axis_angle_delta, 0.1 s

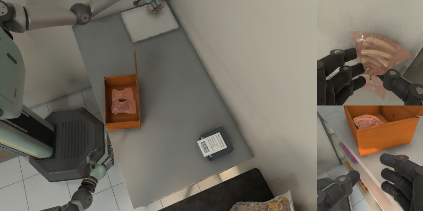R 398 -242 842, 29 85 -43, 95 -30 4, 30, tips 0 -24 144, 23 23 146, 0 23 146, -23 23 146. L 719 600 797, 39 3 -92, -32 94 -11, 14, tips 0 17 144, 23 -25 147, 0 -15 146, -23 -12 146. Base. Camera 617 -489 1929, 4 37 -93, 99 -11 0

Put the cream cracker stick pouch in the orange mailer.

right position: 0.0 0.0 0.9; rotation: 0.97 -0.26 0.01 0.1; gripper: 3.0; thumb: 0.0 0.0 0.0; index: 0.0 0.0 0.0; middle: 0.0 0.0 0.0; ring: 0.0 0.0 0.0
left position: 0.0 0.0 0.9; gripper: 1.1; thumb: 0.0 -0.1 0.0; index: 0.0 0.2 0.0; middle: 0.0 0.2 0.0; ring: 0.0 0.0 0.0
base: 0.0 0.0 0.0
